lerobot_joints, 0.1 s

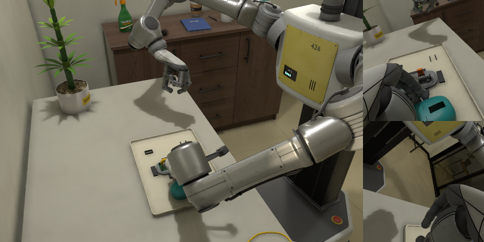R joints 95 74 -103 102 -29 60 58, 534 -170 121, 25 28 -93, -70 72 2, 5, tips 17 35 122, 18 67 124, 7 46 80, -11 44 71. L joints 93 50 -116 69 -16 63 101, 642 140 30, -29 -1 -96, -5 100 0, 50, tips 13 -17 134, 25 -82 135, 7 -84 135, -11 -84 131. Torso joints 564. Camera 949 689 683, -37 -72 -58, -88 47 -2
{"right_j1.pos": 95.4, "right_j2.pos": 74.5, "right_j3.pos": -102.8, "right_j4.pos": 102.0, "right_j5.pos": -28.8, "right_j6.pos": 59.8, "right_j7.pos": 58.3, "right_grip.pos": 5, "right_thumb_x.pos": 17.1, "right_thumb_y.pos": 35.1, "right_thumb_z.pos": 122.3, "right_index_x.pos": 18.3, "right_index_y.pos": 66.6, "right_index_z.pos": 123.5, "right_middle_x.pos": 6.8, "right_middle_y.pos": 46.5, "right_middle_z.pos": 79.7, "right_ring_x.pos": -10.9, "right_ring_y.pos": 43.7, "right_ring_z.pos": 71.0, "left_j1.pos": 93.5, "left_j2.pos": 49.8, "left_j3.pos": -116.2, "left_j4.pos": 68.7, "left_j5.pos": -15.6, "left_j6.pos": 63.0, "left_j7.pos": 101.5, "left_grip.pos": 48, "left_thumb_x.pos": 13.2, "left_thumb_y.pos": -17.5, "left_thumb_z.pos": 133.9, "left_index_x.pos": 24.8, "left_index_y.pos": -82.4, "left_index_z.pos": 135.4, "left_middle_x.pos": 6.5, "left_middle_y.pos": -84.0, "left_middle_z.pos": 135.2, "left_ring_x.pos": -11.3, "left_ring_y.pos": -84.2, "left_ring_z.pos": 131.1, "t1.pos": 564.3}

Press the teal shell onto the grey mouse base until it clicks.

{"right_j1.pos": 95.4, "right_j2.pos": 74.5, "right_j3.pos": -102.8, "right_j4.pos": 102.0, "right_j5.pos": -28.8, "right_j6.pos": 59.8, "right_j7.pos": 58.3, "right_grip.pos": 5, "right_thumb_x.pos": 17.0, "right_thumb_y.pos": 35.2, "right_thumb_z.pos": 122.3, "right_index_x.pos": 18.3, "right_index_y.pos": 66.2, "right_index_z.pos": 123.4, "right_middle_x.pos": 6.9, "right_middle_y.pos": 46.7, "right_middle_z.pos": 79.7, "right_ring_x.pos": -10.9, "right_ring_y.pos": 43.7, "right_ring_z.pos": 70.8, "left_j1.pos": 93.5, "left_j2.pos": 49.8, "left_j3.pos": -116.2, "left_j4.pos": 68.7, "left_j5.pos": -15.6, "left_j6.pos": 63.0, "left_j7.pos": 101.5, "left_grip.pos": 33, "left_thumb_x.pos": 15.0, "left_thumb_y.pos": -38.7, "left_thumb_z.pos": 129.8, "left_index_x.pos": 23.9, "left_index_y.pos": -70.3, "left_index_z.pos": 133.5, "left_middle_x.pos": 6.4, "left_middle_y.pos": -76.0, "left_middle_z.pos": 133.4, "left_ring_x.pos": -11.3, "left_ring_y.pos": -81.1, "left_ring_z.pos": 130.5, "t1.pos": 564.3}
